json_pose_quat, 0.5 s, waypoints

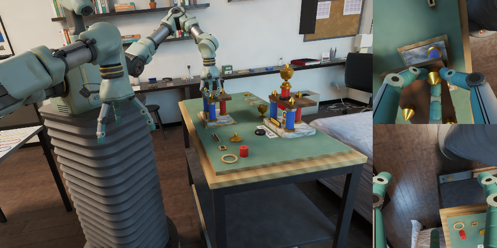R 354 -146 233, 0 0 -100, 0 100 0, 142, tips 0 -82 147, 71 41 147, -71 41 147. L 349 424 176, 0 0 -100, -57 -82 0, 19, tips 0 17 146, 15 -12 146, -16 -7 146. Base. Camera 845 -537 463, -53 76 -37, 84 53 -10
{"right": {"position": [0.354, -0.146, 0.233], "rotation": [0.001, -0.001, -1.000, 0.000], "gripper": 0.142, "thumb": [0.000, -0.082, 0.147], "index": [0.071, 0.041, 0.147], "middle": [-0.071, 0.041, 0.147]}, "left": {"position": [0.349, 0.424, 0.176], "rotation": [0.000, -0.954, 0.300, 0.003], "gripper": 0.019, "thumb": [0.000, 0.017, 0.146], "index": [0.015, -0.012, 0.146], "middle": [-0.016, -0.007, 0.146]}, "base": [0.000, 0.000, 0.000]}

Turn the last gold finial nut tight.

{"right": {"position": [0.355, -0.147, 0.233], "rotation": [0.001, -0.001, -1.000, -0.001]}, "left": {"position": [0.349, 0.424, 0.180], "rotation": [0.000, -0.953, 0.303, 0.002], "gripper": 0.032, "thumb": [0.000, 0.025, 0.146], "index": [0.023, -0.015, 0.146], "middle": [-0.023, -0.012, 0.147]}}
